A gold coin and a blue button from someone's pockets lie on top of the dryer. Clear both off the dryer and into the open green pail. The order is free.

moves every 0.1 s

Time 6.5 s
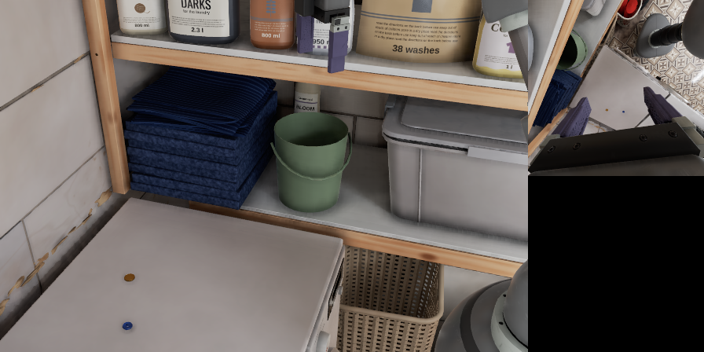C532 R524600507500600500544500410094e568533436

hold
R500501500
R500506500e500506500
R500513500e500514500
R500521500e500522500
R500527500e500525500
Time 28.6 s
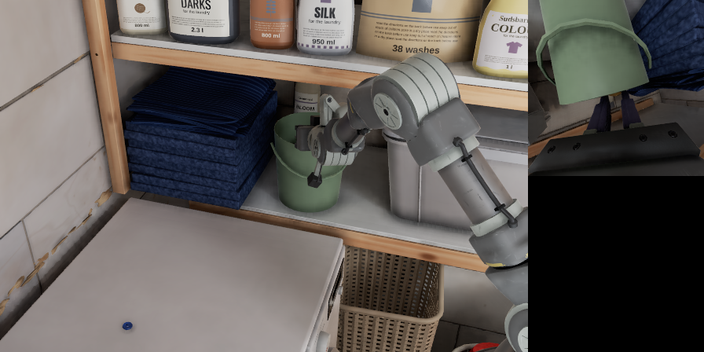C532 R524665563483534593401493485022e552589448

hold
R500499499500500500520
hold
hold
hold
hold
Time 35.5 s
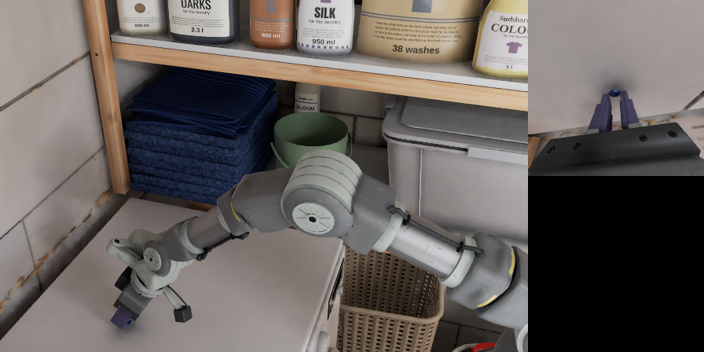C532 R430714466451585518465500406019e519614424

R504474504
R504477504
R504482504
R502489503
hold
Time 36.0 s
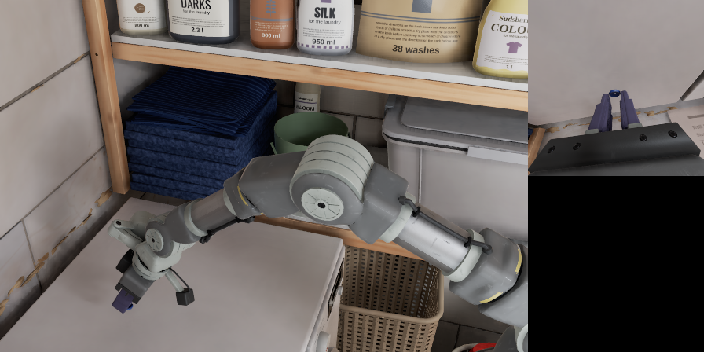C532 R431706468451585518465500406019e522608424

R501498501
R501499500
hold
hold
R504493504501502501500
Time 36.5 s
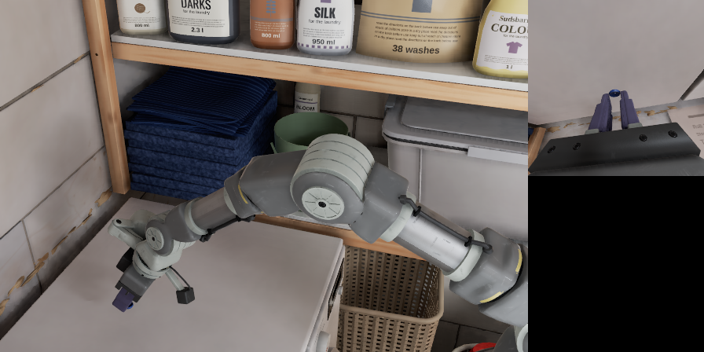C532 R431705468451585518465500406019e522608424

R509486510502504502500
R517475519504508504500
R524468527505510505500
R531461534506513506500
R536458539506514506500
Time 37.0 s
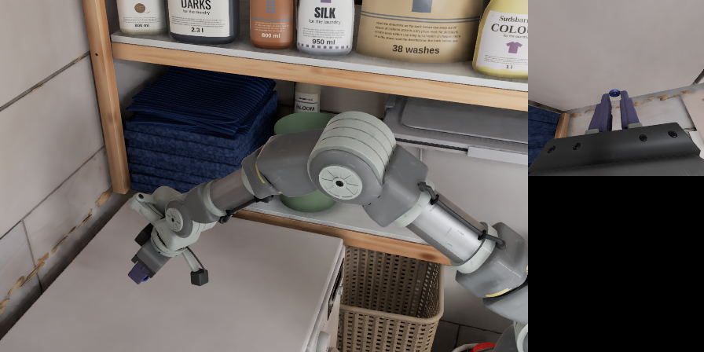C532 R440693478449580530452503412019e527599422

R539459542507515506500
R540460544507515506500
R542462545507514506500
R543463546507514506500
R544466547507514506500
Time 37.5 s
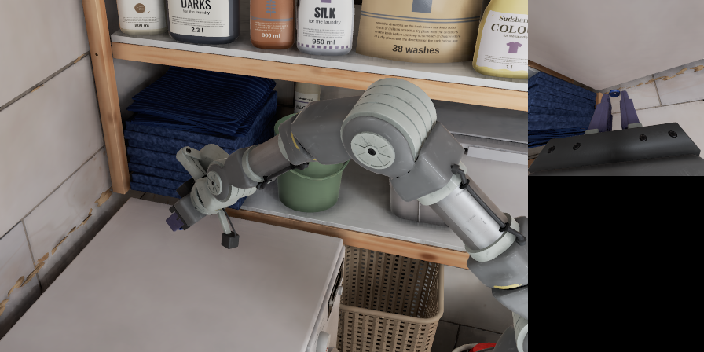C532 R458676497450571549434505425019e538587421

R544468547507515506500
R545470548507514506500
R546472548507514506500
R547474549507514506500
R548476549507515506500
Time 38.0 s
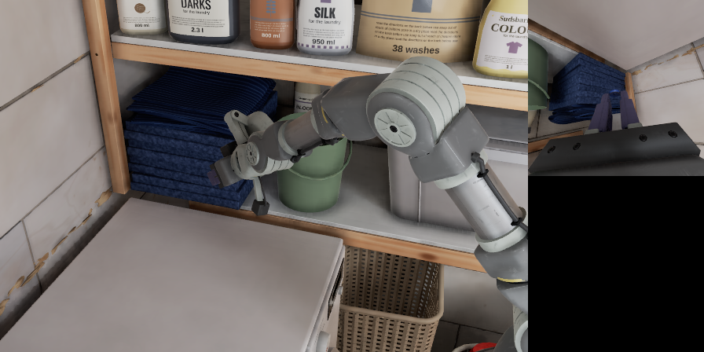C532 R478664518455561566420505441019e546581423

R548479549507515507500
R549481550508515507500
R550485550508515507500
R551489550508515507500
R552495550507515507500e510504526
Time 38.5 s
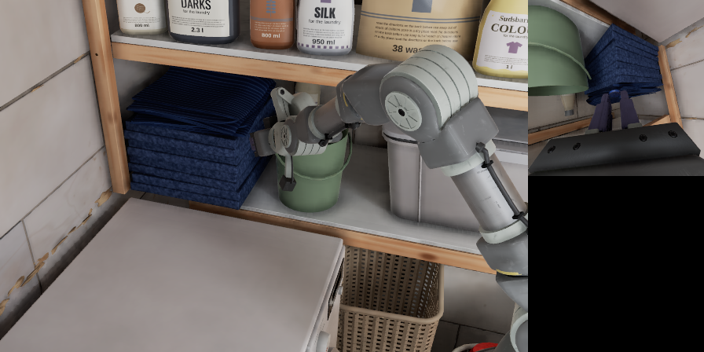C532 R499657539466549581408501460019e551580430

R552500550507515507500e508508529
R549506547507515506500e505512530
R546512542507514506500e501515529
R539515535506512505500
R532516528505510505500
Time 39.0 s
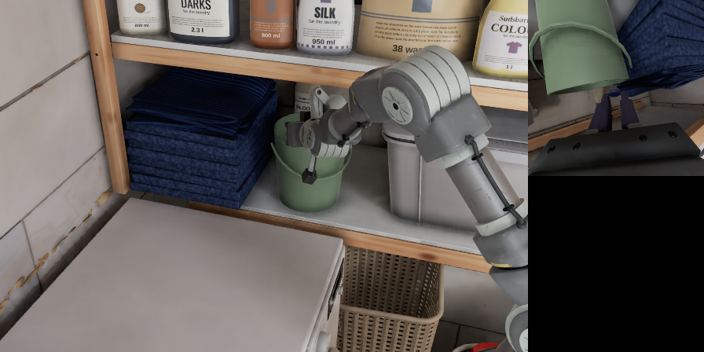C532 R519661558480538590402495480019e553585443

R522514520504507503500
R515511513503505502500
hold
R504502502
hold
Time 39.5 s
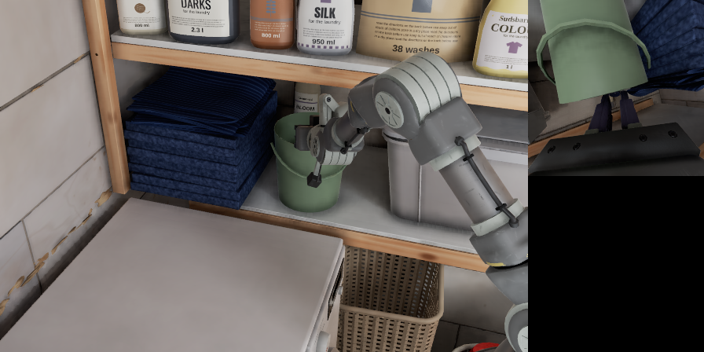C532 R524665563484535592401493485019e552589448

hold
hold
R500500500500500500523
hold
hold
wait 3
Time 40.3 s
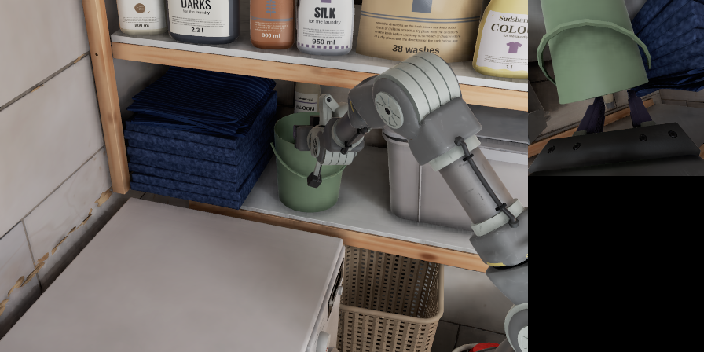C532 R524665563484535592401493485042e552589448

R501499499
R501495494499500500500
R502490487497500499500
R504484476494500498500
R507481466492499497500
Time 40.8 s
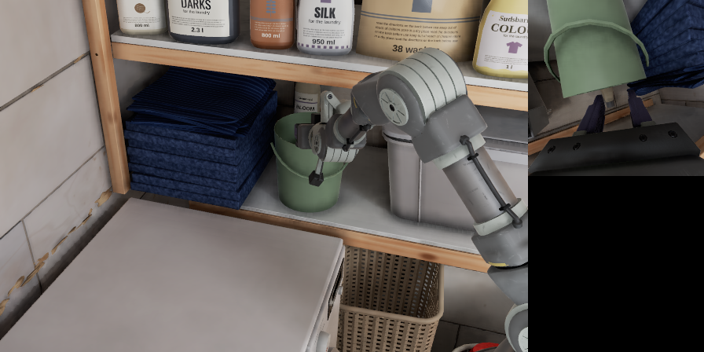C532 R525662559484537591401494485042e553585444

R512484454488499496500
R516489446486499495540
R518498444485499495540
R518505447486499495540
R516510456487499496540
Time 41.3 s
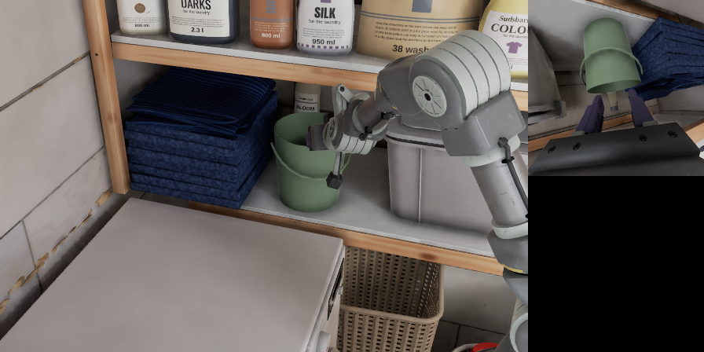C532 R531658538485555583401498484056e560573426

R513511464489499496538
R510510473492499497500
R507508481495500498500
R504504490497500499500
R502502496
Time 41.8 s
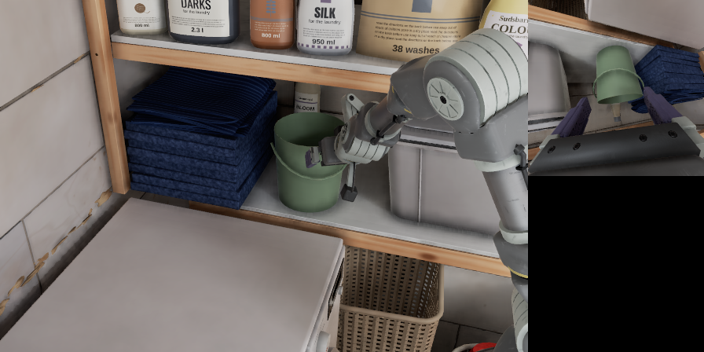C532 R535662526487564576401499483094e561571419

hold
hold
hold
hold
hold
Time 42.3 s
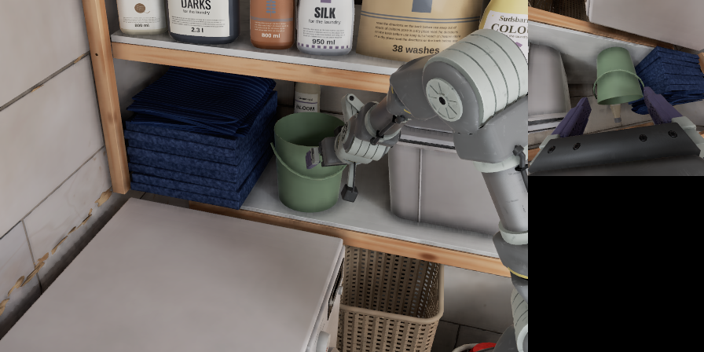C532 R535662526487564575401500483094e561571419

hold
hold
hold
hold
hold
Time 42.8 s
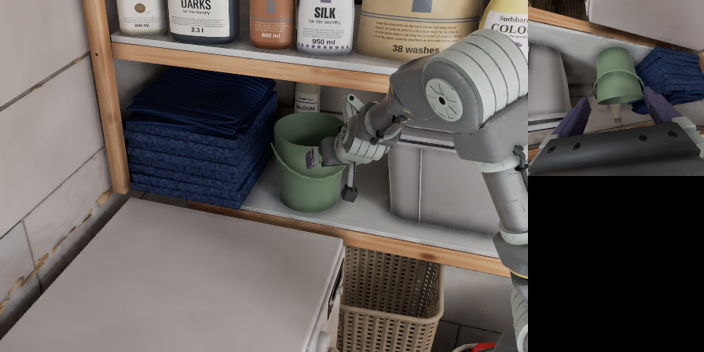C532 R535662526487564575401500483094e561571419

done
